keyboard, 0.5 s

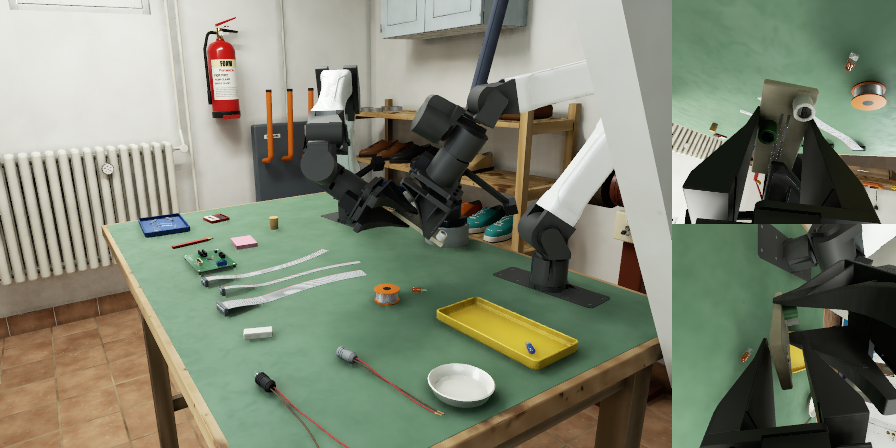R 129 247 911, 80 53 -28, 45 -84 -29, 30. L 171 268 897, -47 83 31, -41 11 -91, 43. Camera 372, -1 27 96, 100 3 0

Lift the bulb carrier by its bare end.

R> a1 f1 j1 x30 L> x10
